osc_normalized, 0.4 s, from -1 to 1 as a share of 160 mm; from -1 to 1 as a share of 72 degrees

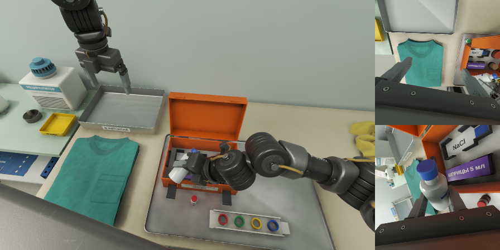R 381 120 140, 16 70 -70, 8 -71 -70, 45. L 495 395 321, 0 0 -100, 0 -100 0, 110. Base. Camera 124 23 688, 61 19 -77, 30 -95 0

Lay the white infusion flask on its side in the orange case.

[0.335, 0.050, -0.053, -0.025, 0.395, -0.372, 0.24, 0.000, 0.000, 0.000, 0.000, 0.000, 0.000, -1.00, 0.000, 0.000, 0.000]
